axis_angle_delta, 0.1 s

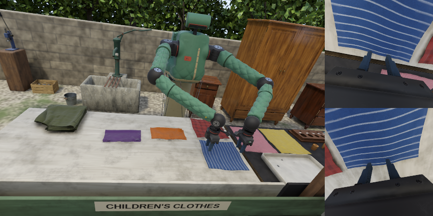R 912 11 856, 0 -1 -100, 100 -3 0, 40. L 918 229 857, 0 0 -100, -100 2 0, 40. Base. Camera 1697 -454 1565, -86 14 -48, 9 99 12

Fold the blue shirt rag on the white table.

right position: 0.0 0.0 0.0
left position: 0.0 0.0 0.0; rotation: -0.05 0.00 -1.00 0.2
base: 0.0 0.0 0.0
